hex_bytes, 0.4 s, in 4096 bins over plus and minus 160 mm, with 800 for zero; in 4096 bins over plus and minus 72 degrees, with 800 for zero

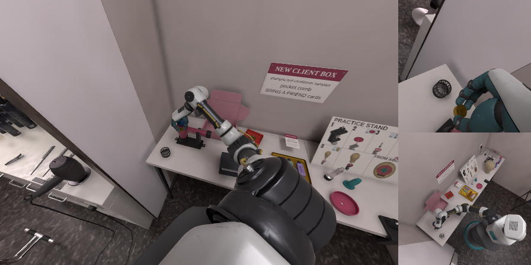R -102 526 521, 0 100 0, -99 0 -14, 14, tips 15 31 124, 24 60 125, 6 60 125, -10 43 56, -22 42 51. Base. Head -45 47. Camera 738, 0 73 68, 100 0 0

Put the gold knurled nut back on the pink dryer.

5277E95787FD8066A1FF4800800800800800800800800800800800800800800800800800800800800
